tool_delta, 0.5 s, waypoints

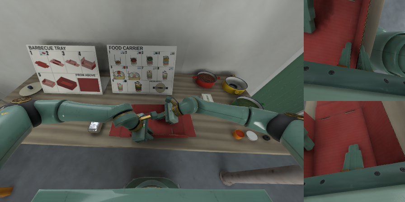R 26 513 286, -78 63 2, 2 -1 100, 0. L -6 494 180, 45 89 -1, -1 0 -100, 16. Base. Head 0 52. Camera 530, 0 78 62, 100 0 0

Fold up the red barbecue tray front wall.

R492499505501498501500 L497498503500506500492 B500500500
